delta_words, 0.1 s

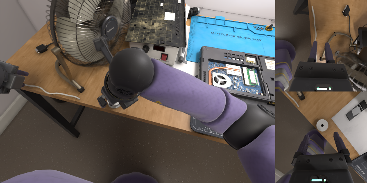R -55 324 199, -26 91 33, 78 0 62, 68. L -320 324 253, -12 82 56, 33 -50 80, 21. Camera 405, 0 84 55, 100 0 0

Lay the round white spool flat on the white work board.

R right 0 tipaway 0 L left 3 down 9 near 3 tipnear 16 tipleft 11 close 3
